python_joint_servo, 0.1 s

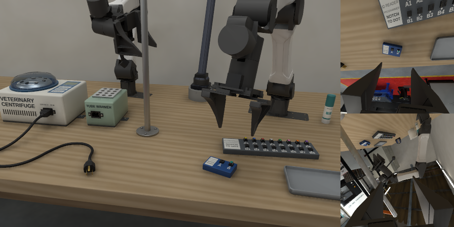R joints 8 -35 139 8 19 -7, 265 -110 231, 17 98 -12, -95 19 24, 75. L joints 12 25 76 60 90 1, 469 210 109, 31 -7 -95, 19 98 -1, 74. Camera 1070 279 382, -86 -33 -38, -36 93 0
right.servo_j([0.142, -0.611, 2.420, 0.142, 0.334, -0.120])
right.gripper.move(0.075)
left.servo_j([0.211, 0.436, 1.334, 1.050, 1.565, 0.024])
left.gripper.move(0.074)

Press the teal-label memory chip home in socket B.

left.servo_j([0.208, 0.323, 1.439, 0.973, 1.560, 0.024])
